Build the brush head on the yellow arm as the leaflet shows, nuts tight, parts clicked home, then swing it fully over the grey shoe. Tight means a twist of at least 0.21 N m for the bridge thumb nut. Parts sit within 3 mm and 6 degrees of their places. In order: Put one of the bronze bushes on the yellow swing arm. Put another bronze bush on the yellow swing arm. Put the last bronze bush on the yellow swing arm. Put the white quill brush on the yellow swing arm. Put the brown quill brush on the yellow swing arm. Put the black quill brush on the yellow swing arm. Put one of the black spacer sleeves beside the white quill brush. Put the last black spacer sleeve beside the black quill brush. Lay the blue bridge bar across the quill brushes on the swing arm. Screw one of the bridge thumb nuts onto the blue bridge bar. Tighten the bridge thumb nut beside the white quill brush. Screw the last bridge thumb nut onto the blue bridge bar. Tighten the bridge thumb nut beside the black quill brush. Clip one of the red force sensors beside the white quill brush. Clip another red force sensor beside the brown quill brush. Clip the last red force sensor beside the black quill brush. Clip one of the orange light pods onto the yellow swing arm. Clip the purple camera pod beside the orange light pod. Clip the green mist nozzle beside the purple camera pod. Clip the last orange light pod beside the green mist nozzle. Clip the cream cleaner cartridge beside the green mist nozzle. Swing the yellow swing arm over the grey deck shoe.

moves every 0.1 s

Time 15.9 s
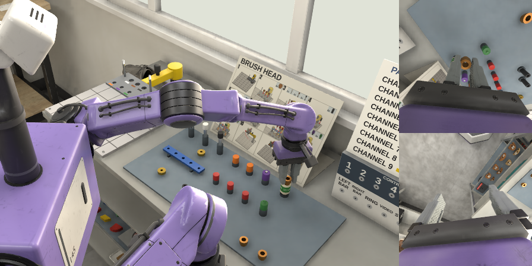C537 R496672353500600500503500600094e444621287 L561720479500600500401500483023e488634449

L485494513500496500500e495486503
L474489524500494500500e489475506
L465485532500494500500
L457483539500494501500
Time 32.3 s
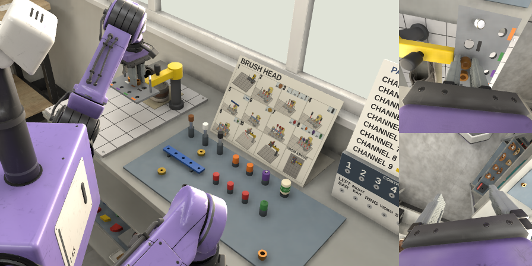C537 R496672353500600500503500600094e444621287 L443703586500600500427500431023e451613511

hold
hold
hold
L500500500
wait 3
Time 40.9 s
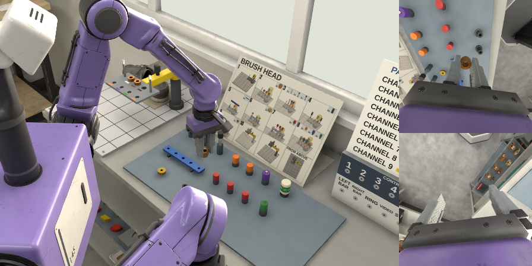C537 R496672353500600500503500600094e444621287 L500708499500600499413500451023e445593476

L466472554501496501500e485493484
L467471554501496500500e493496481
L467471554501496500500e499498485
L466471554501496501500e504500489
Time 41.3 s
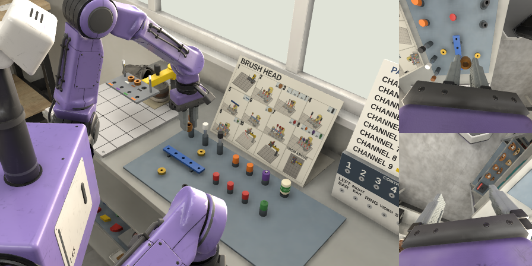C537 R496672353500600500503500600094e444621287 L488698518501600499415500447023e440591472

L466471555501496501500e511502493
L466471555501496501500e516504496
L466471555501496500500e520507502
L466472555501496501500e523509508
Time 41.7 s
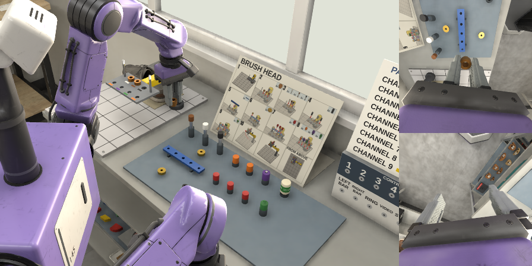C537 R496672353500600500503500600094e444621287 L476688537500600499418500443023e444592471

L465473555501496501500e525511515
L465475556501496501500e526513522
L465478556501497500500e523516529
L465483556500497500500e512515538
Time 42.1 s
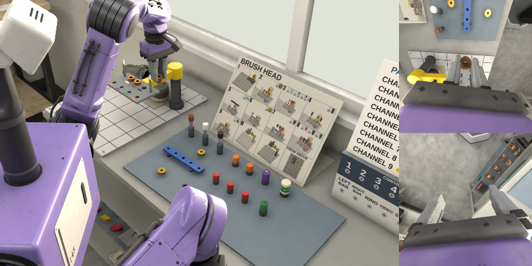C537 R496672353500600500503500600094e444621287 L466680554500600500421500439023e453597478

L466495554501496500500
L467509551501496500500
L472528543501496500500
L479542533501496500500
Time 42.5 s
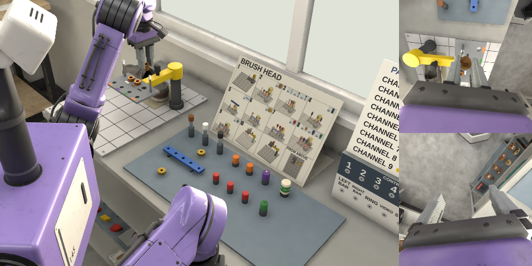C537 R496672353500600500503500600094e444621287 L453681574501600499424500435023e452602494

L488548520501496501500
L494546510501496501500
L498536504
L499525500501498500500
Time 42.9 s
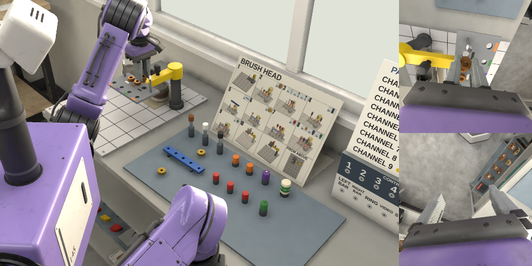C537 R496672353500600500503500600094e444621287 L449697580500600500427499432023e452608503

L500513500
L500506499
hold
hold
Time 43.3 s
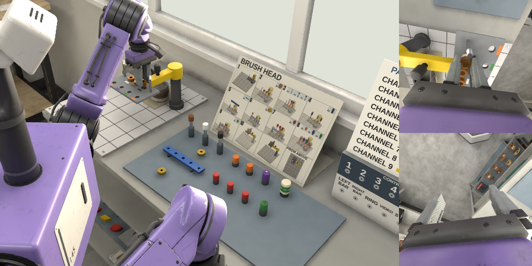C537 R496672353500600500503500600094e444621287 L449700580500600500427500431023e453609504

hold
hold
L500501500
L500503501
L500505501
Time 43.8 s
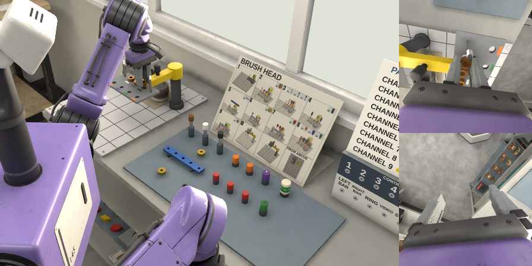C537 R496672353500600500503500600094e444621287 L449701580500600500427500431023e453609504

L500506500
L500507500
L500507499
L500509500
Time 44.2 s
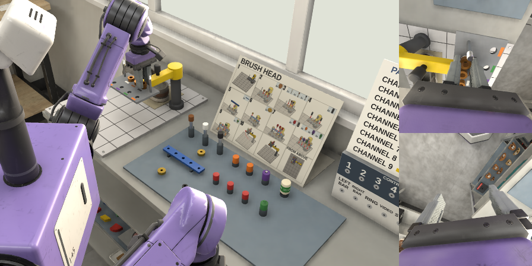C537 R496672353500600500503500600094e444621287 L449702580500600501427501431023e453609505

L500500500
hold
hold
hold
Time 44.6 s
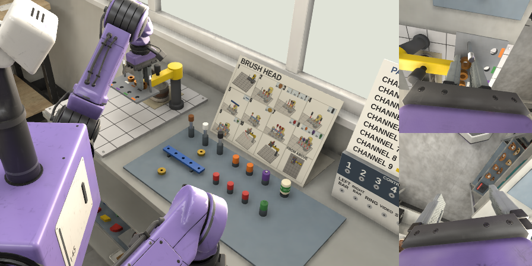C537 R496672353500600500503500600094e444621287 L450702580500600499427500431023e453609505

hold
hold
L500501501
L500503500
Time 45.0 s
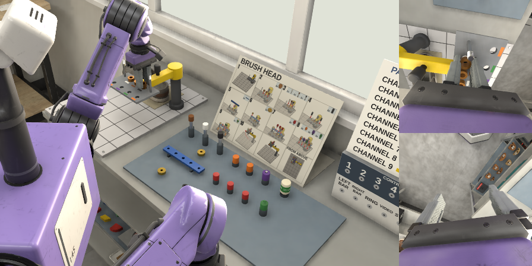C537 R496672353500600500503500600094e444621287 L449702580500600500427500431023e453609505

L500505499
L500507499
L500500500500500500500
L500500500499500500500
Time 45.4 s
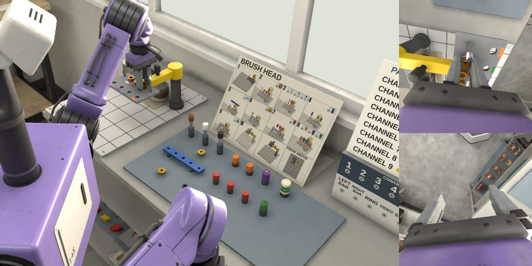C537 R496672353500600500503500600094e444621287 L449702580500600501427501431023e453609505

hold
hold
hold
hold
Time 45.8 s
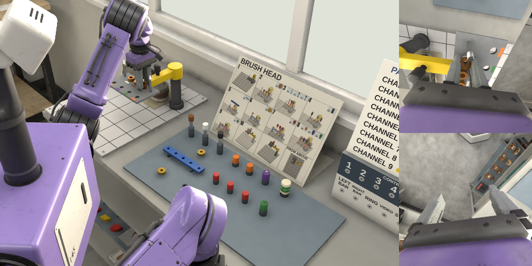C537 R496672353500600500503500600094e444621287 L449702580500600500427500431023e453609505

hold
L500501500
L500502500
hold
hold
L499502500
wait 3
L500502499
hold
hold
L501502500
hold
hold
L500502501
hold
hold
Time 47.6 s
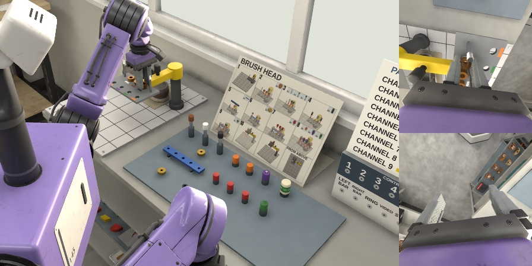C537 R496672353500600500503500600094e444621287 L449702580500600500427500431023e453609505

hold
L499502501
hold
hold
hold
L500502500
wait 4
L500505501
L500507501
L500508501
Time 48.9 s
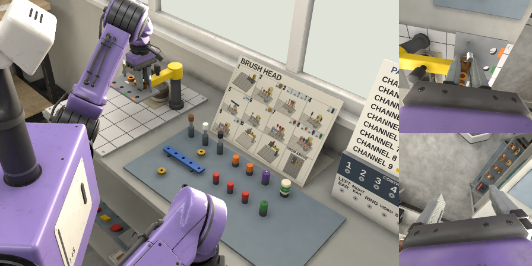C537 R496672353500600500503500600094e444621287 L449702580500600501427500431023e453609505

hold
hold
L500501502
L499501502
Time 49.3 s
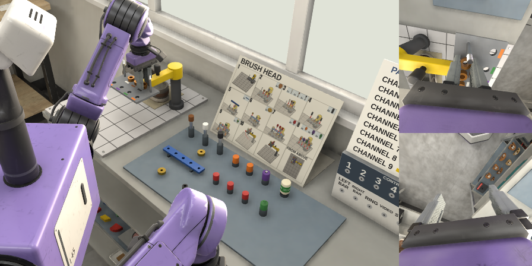C537 R496672352500600500503500600094e444621287 L450702579500600501427500431023e453609505

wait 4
L499502500
hold
L498502501
hold
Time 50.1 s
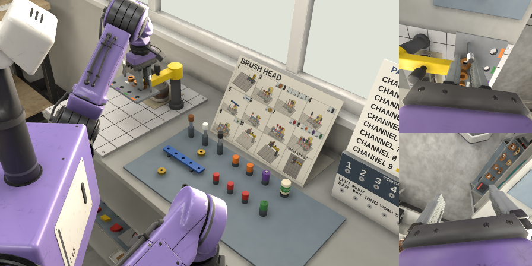C537 R496672353500600500503500600094e444621287 L450702580500600501427500431023e453609505

L497502501
L498502500
hold
L499502499
hold
L500502499
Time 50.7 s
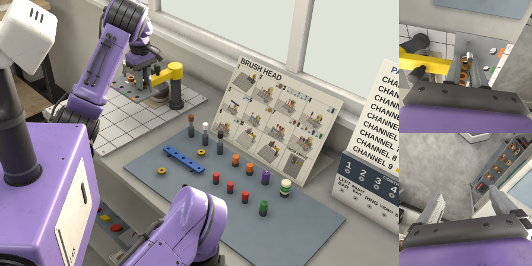C537 R496672353500600500503500600094e444621287 L449702580500600501427500431023e453609505

hold
L501502500
hold
L501502501
hold
L501502502
L500502502
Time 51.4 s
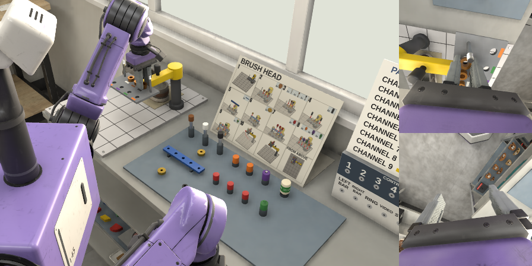C537 R496672353500600500503500600094e444621287 L450702580500600500427500431023e453609505

L499502502
hold
L498502501
L499502501
hold
L500502500
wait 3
L499503500
L499506500
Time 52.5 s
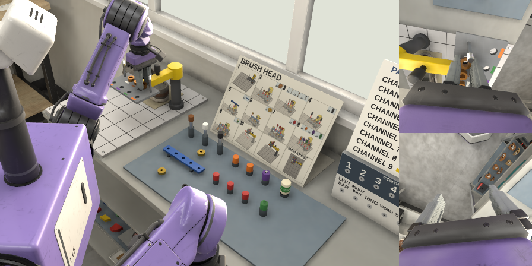C537 R496672353500600500503500600094e444621287 L450702580500600501427500431023e453609505

L499507500
hold
hold
hold
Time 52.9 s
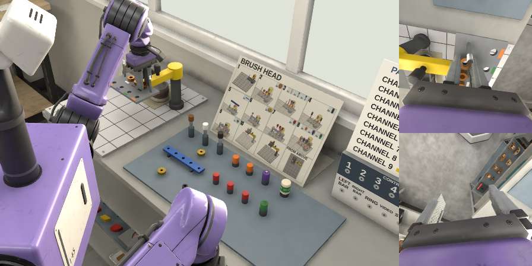C537 R496672352500600500503500600094e444621287 L450703579500600501427501431023e453609505

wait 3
L499505501
L499504500
L498504500
L497504501
L498504502
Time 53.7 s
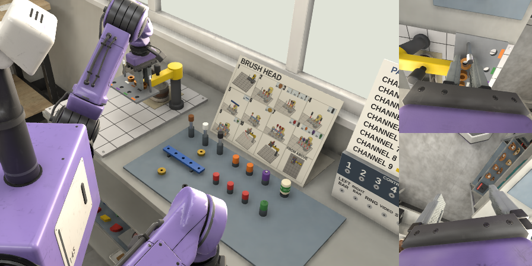C537 R496672353500600500503500600094e444621287 L450703579500600501427501431023e453609505

L499504502
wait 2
L500504501
hold
L501504501
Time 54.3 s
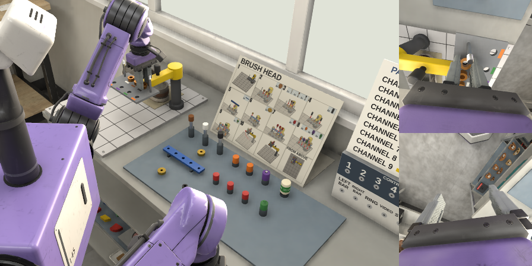C537 R496672353500600500503500600094e444621287 L450703579500600501427500431023e453609505

L500504500
L500504499
hold
L499504499
hold
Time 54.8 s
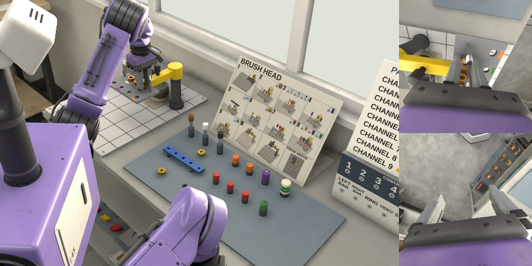C537 R496672353500600500503500600094e444621287 L450703579500600501427501431023e453609504

L499503500
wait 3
L499504500499501500500
L498504501
hold
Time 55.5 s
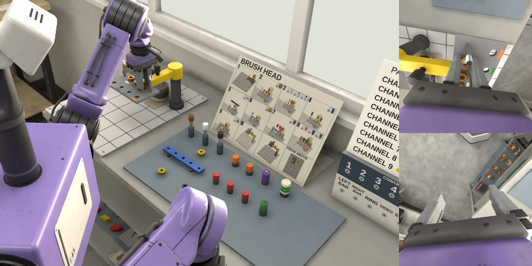C537 R496672353500600500503500600094e444621287 L450703579500600501427500432023e453609505

L497504502
L496503502
L496504503
L497504504
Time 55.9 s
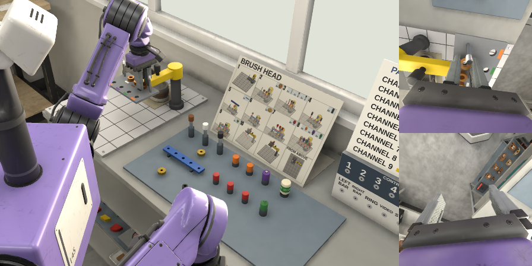C537 R496672353500600500504500600094e444621287 L449703579500600500427500432023e453609505

L498504505
hold
L500504504
L502504504
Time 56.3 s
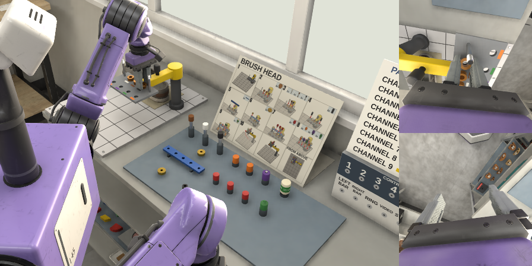C537 R496672352500600500503500600094e444621287 L449703580500600500427500432023e452610506

L503504504
L503504504
L504504502
L504504502
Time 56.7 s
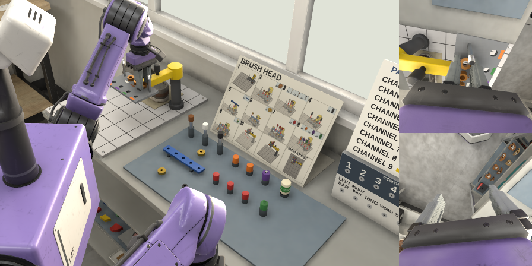C537 R496672353500600500503500600094e444621287 L449703580499600500427499432023e453610506

L505504501
L506504501
L507504500
L504503501
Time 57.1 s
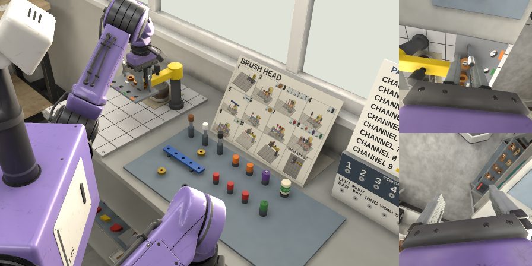C537 R496672353500600500503500600094e444621287 L450703580499600500427499432023e453610505

L502504501
hold
L501504501500499499500
hold
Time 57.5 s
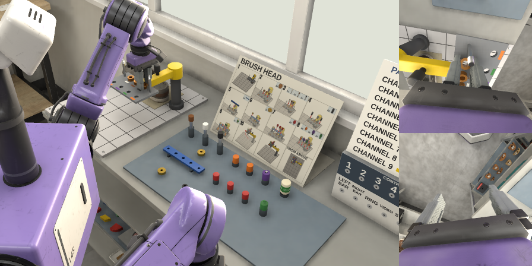C537 R496672353500600500503500600094e444621287 L450703579500600500427500432023e453610505

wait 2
L501503501
L501504501
L501504500500501500500
L502504499
hold
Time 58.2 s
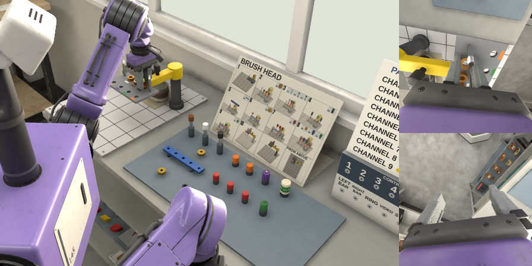C537 R496672353500600500503500600094e444621287 L450703579500600500427500432023e453610505

L502504498
L502504497
L501504496
hold
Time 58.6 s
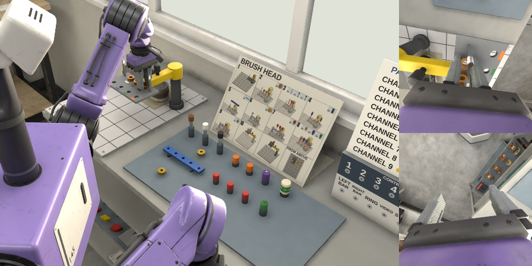C537 R496672353500600500503500600094e444621287 L450703579500600501427500432023e453609504

L500504495
L498504495
hold
L497503497
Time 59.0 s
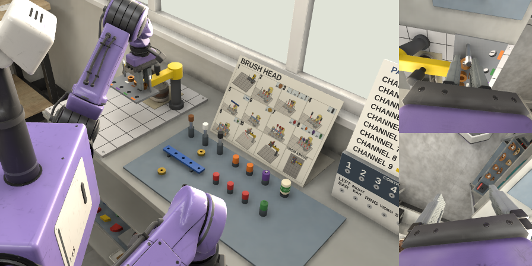C537 R496672353500600500503500600094e444621287 L450703579500600501427501432023e453609504

hold
L496504498
L495504498
L495503499
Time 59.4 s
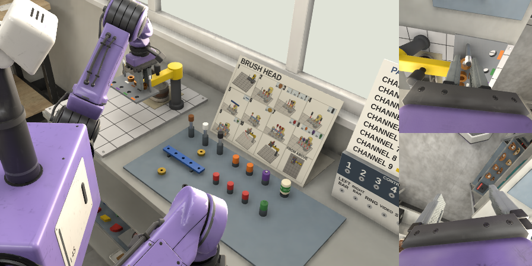C537 R496672353500600500504500600094e444621287 L450703579501600501427501432023e453609504

L494503500
L493503501
L492504502
L493504502
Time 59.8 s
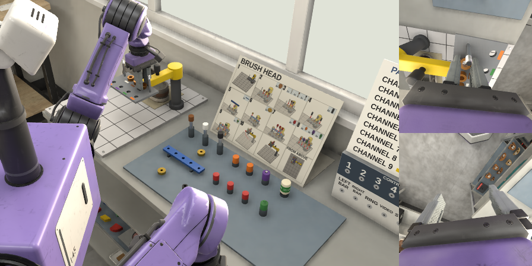C537 R497672353500600500504500600094e444621287 L449703579501600500427501432023e452609505

L495503502
L498503501
L499504501
L500504501
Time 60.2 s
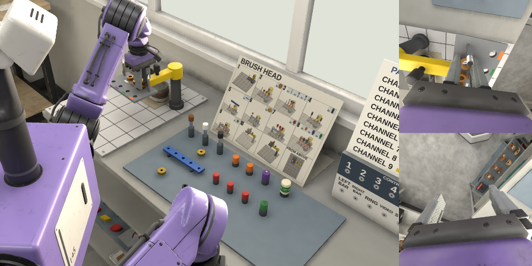C537 R496672353500600500503500600094e444621287 L449703580500600500427500432023e452609506

L501504502
L502504502
L504504503
L505504503
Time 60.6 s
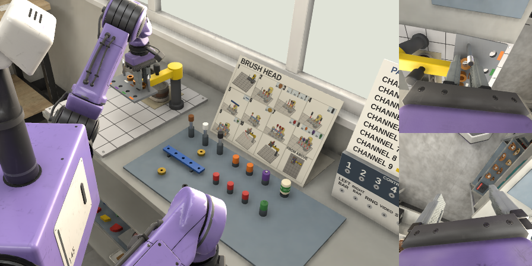C537 R496672353500600500503500600094e444621287 L449703580500600500427500432023e452610506

L506504502
L506504502
L508504501
L510504501
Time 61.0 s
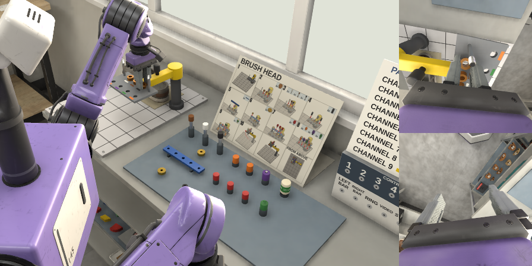C537 R496672353500600500503500600094e445621287 L449703580499600500427499432023e453610506

L510504501
L509504501
L507504502501500498500
R502500502 L504504502501499498500
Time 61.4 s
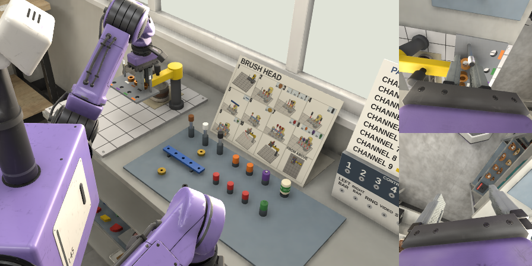C537 R496672352500600500503500600094e444621287 L450703579499600499427499431023e454610505

L502504502
L500504501501499499500
L499504500
L499504500
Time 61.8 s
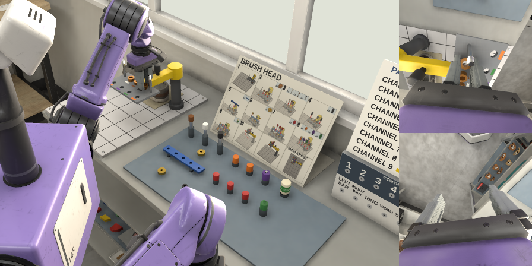C537 R496672352500600500504500600094e444621287 L450703579500600500428500431023e453609505

L498504499
L498504499499500500500
R500500502 L497504500
L498504500
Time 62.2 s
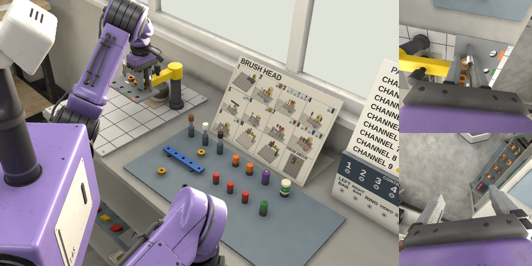C537 R496672353500600500504500600094e444621287 L450703579501600500428501431023e453609505

L499503499
L500503498
L500504498
R500500500 L500504498
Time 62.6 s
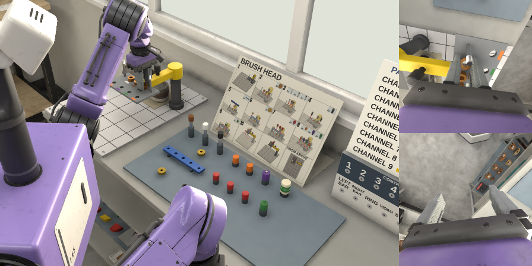C537 R496672353500600500503500600094e444620287 L450703579500600501428501430023e453609504

L500503497
L501503496
L500504495
hold
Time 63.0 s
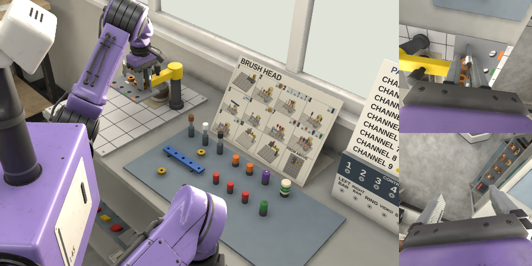C537 R496672353500600500503500600094e444621287 L450703579500600501428501431023e453609504

L500504493
L499503492
hold
L499504494
